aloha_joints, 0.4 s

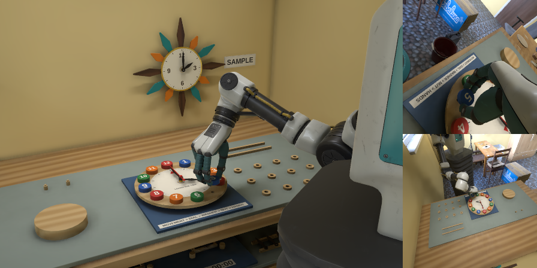R joints 25 20 89 57 -103 -68, 473 -252 85, -1 0 -100, 18 98 0, 27, tips 15 26 124, 24 68 125, 6 68 125, -10 42 56, -22 42 51. Torso joints 451. Base. Camera -48 577 590, 52 -77 -37, -83 -56 0
[0.429, 0.343, 1.545, 0.993, -1.803, -1.185, 0.28, 0.015, 0.026, 0.124, 0.024, 0.068, 0.125, 0.006, 0.068, 0.125, -0.010, 0.042, 0.056, -0.022, 0.042, 0.051, 0.451, 0.000, 0.000, 0.000]

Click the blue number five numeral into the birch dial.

[0.436, 0.335, 1.511, 0.988, -1.804, -1.250, 0.13, 0.016, 0.037, 0.121, 0.023, 0.061, 0.124, 0.006, 0.062, 0.123, -0.010, 0.043, 0.056, -0.021, 0.041, 0.052, 0.451, 0.000, 0.000, 0.000]
